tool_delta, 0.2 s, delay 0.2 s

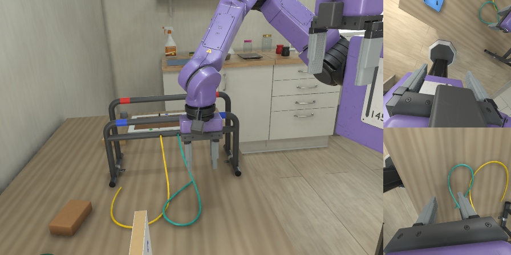R 9 355 623, -1 100 0, -100 -1 -9, 50. L 252 117 510, 0 100 0, -39 0 92, 94. Base. Camera 487, -2 38 92, 100 4 0

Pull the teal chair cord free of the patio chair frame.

R509491434500500500500 L500500500 B500500500
